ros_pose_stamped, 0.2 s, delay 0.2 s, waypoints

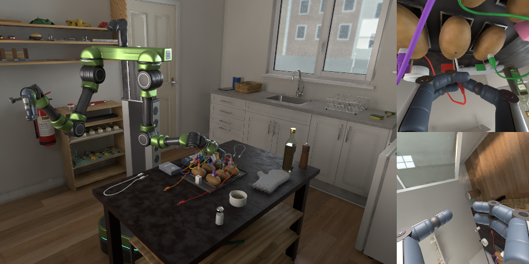R 672 -33 1223, 56 64 -52, -39 -36 -85, 34, tips 0 -26 129, 12 24 131, -12 25 131. L 36 696 872, -3 71 -70, -96 17 21, 0, tips 0 6 129, 12 2 128, -12 -13 131. Base. Camera 1423 1115 1549, -87 -37 -32, -40 92 2
right_pose: {position: {x: 0.6720, y: -0.0325, z: 1.2232}, orientation: {x: -0.808, y: 0.330, z: -0.157, w: 0.462}}
right_gripper: {position: 0.0335}
right_thumb: {thumb_x: 0.0000, thumb_y: -0.0258, thumb_z: 0.1292}
right_index: {index_x: 0.0115, index_y: 0.0245, index_z: 0.1306}
right_middle: {middle_x: -0.0115, middle_y: 0.0251, middle_z: 0.1306}
left_pose: {position: {x: 0.0356, y: 0.6962, z: 0.8716}, orientation: {x: -0.563, y: 0.730, z: 0.315, w: 0.224}}
left_gripper: {position: 0.0000}
left_thumb: {thumb_x: 0.0000, thumb_y: 0.0064, thumb_z: 0.1288}
left_index: {index_x: 0.0115, index_y: 0.0021, index_z: 0.1276}
left_middle: {middle_x: -0.0115, middle_y: -0.0128, middle_z: 0.1315}
base: {forward: 0.0000, left: 0.0000, turn_left: 0.000}

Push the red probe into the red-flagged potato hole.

right_pose: {position: {x: 0.6728, y: -0.0314, z: 1.2226}, orientation: {x: -0.810, y: 0.330, z: -0.156, w: 0.458}}
right_gripper: {position: 0.0336}
right_thumb: {thumb_x: 0.0000, thumb_y: -0.0260, thumb_z: 0.1292}
right_index: {index_x: 0.0115, index_y: 0.0240, index_z: 0.1303}
right_middle: {middle_x: -0.0115, middle_y: 0.0258, middle_z: 0.1306}
left_pose: {position: {x: 0.0308, y: 0.7072, z: 0.8716}, orientation: {x: -0.581, y: 0.744, z: 0.255, w: 0.210}}
left_thumb: {thumb_x: 0.0000, thumb_y: 0.0022, thumb_z: 0.1275}
left_index: {index_x: 0.0115, index_y: 0.0012, index_z: 0.1263}
left_middle: {middle_x: -0.0115, middle_y: 0.0041, middle_z: 0.1195}
